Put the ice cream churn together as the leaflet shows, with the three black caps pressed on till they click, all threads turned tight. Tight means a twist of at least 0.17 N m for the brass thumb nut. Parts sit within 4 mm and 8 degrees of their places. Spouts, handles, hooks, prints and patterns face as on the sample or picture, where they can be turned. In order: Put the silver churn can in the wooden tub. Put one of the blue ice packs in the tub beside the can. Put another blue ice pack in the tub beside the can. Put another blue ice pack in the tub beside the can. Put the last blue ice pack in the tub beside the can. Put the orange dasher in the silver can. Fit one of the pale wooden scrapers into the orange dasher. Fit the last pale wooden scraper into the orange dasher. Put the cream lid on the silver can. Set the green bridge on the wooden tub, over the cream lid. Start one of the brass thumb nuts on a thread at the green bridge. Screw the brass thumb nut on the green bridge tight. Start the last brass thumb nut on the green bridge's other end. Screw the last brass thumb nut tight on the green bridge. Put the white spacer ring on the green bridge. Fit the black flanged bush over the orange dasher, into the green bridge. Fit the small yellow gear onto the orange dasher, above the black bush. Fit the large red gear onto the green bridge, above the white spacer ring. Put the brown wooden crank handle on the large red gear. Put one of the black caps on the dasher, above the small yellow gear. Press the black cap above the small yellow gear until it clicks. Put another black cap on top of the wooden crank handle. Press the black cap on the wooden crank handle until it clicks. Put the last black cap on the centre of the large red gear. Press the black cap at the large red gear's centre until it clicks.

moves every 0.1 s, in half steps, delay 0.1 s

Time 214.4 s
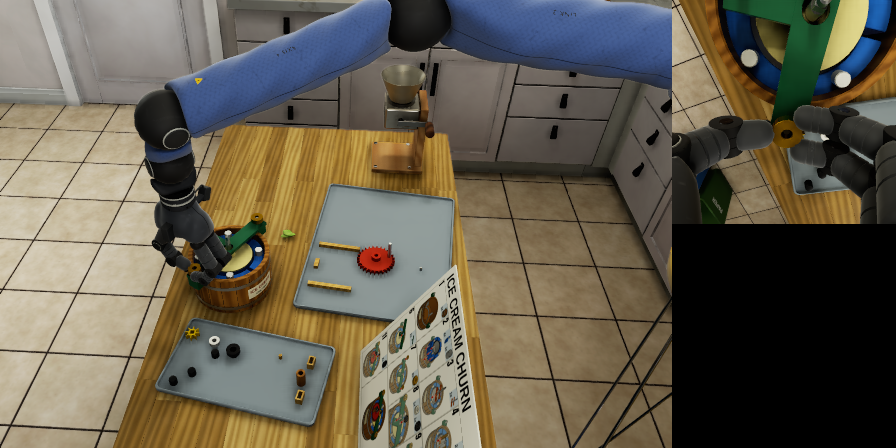C542 R435707446500600500585500447013t500480658i515517660m485516660e536593479

R504500498500604500500
R505498497498604499500
R505500497498604499500e496528489
R504500495501602498500
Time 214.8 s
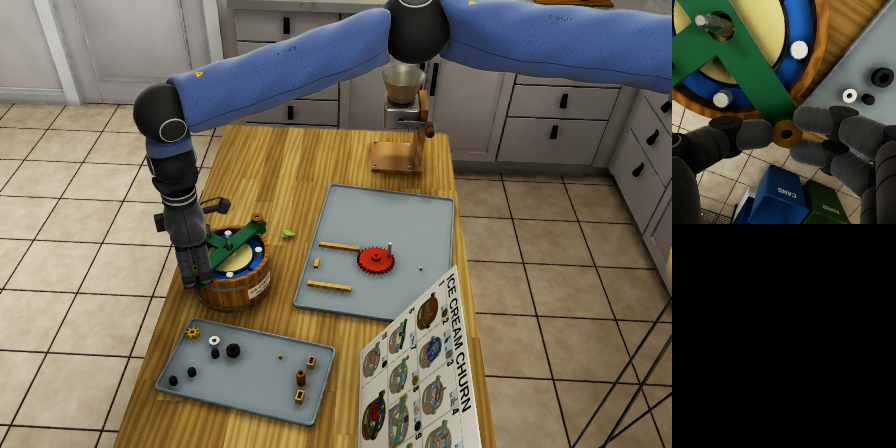C542 R435707446500600499524499403013t500480658i515517660m485516660e536600482

R504498495501600498500
R505500494500600500500
R505498494500598500500
R505500494500596500500e498518490
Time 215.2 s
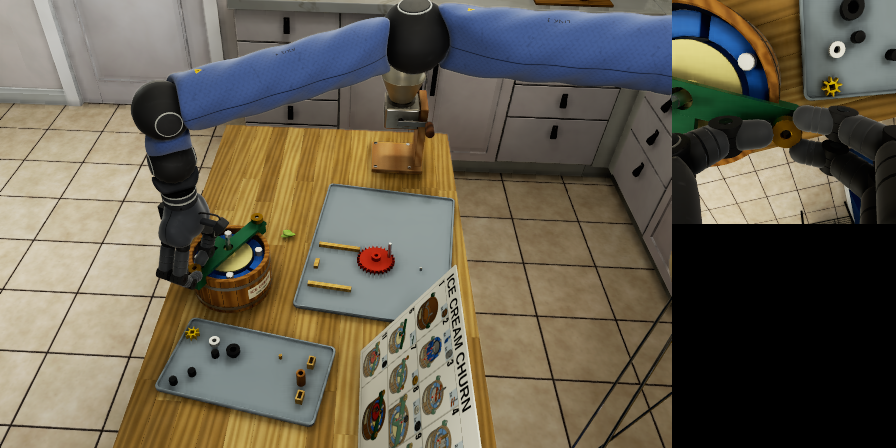C542 R436707446500600500452500412013t500480658i515516660m485516659e537604482

R505500494500596500500e492508488
R504498493500596500500e493504486
R504498493500596500500e492502485
R504498493500588500500e492484485
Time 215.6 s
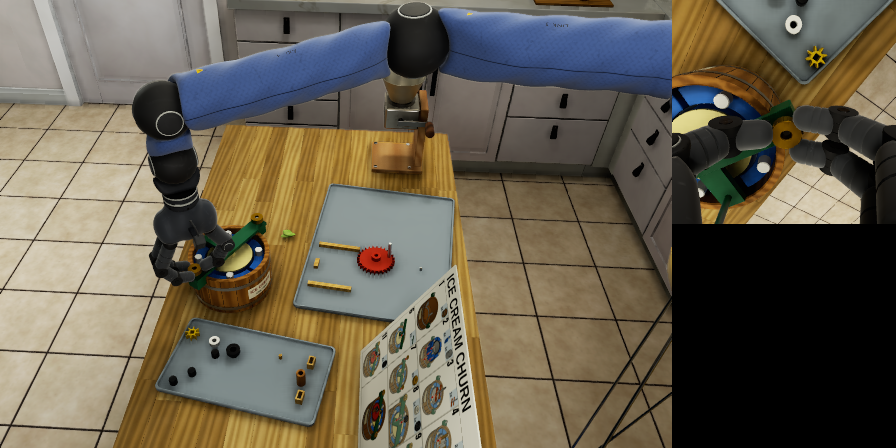C542 R436707446500600500406500465013t500480658i515516659m485516659e537606482

R502498494500578500500e494472485
R502498494500560500500e491472482
R502498494500540500500e496480483
R502498494500520500500
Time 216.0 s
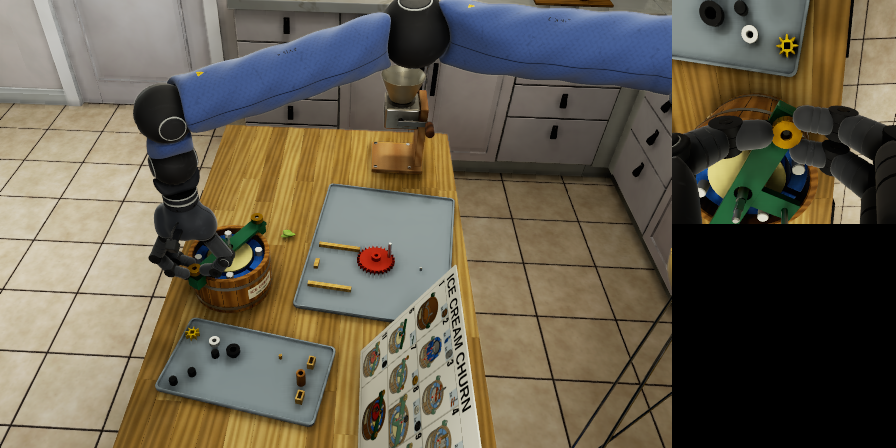C542 R436707446500600500402500521013t500480658i515516659m485516659e537600482

hold
hold
R503496497500500500500
hold
